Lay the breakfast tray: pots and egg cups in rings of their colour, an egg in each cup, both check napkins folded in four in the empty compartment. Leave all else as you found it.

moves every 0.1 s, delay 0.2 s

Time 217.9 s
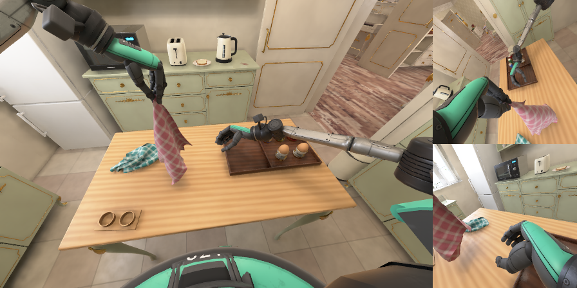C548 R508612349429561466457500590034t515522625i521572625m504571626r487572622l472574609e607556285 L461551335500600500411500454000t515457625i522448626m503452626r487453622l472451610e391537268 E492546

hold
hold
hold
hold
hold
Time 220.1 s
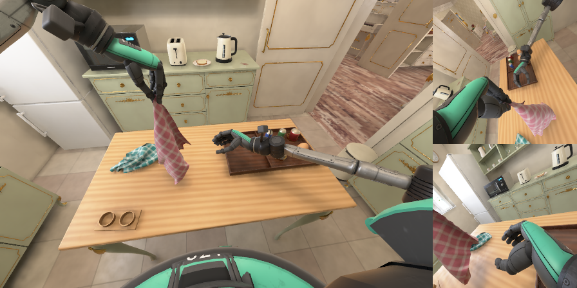C548 R503608344409538486483496598042t515518625i521576625m504575626r487576622l472578609e611569272 L461551335500600500411500454000t515457625i522448626m503452626r487453622l472451610e391537268 E492546

R492496491498513514500
R491496492498513513500
R491497494498512513500
R490498495498511512500
R483497496499508508500
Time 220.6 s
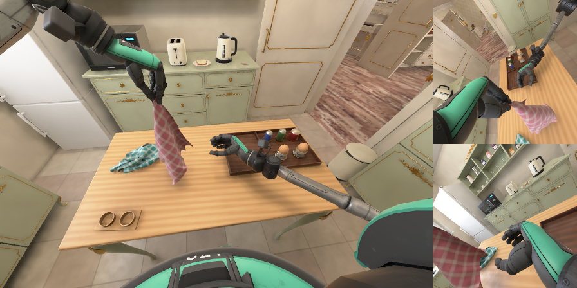C548 R500605341402518504504498600042t515518625i521576625m504575626r487576622l472578609e607583258 L461551335500600500411500454000t515457625i522448626m503452626r487453622l472451610e391537268 E492546

R475496497
R473496500
R478499502
R487499501 L500500500
hold
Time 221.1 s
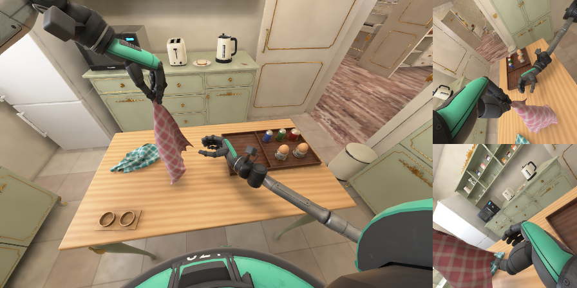C548 R489603340401508513513500599042t515518625i521576625m504575626r487576622l472578609e595594254 L461551335500600500411500454000t515457625i522448626m503452626r487453622l472451610e391537268 E492546

hold
hold
hold
R494499502t500503500i500499500m500499500r500497500l500497500
R487498504t500507499i500497499m500498499
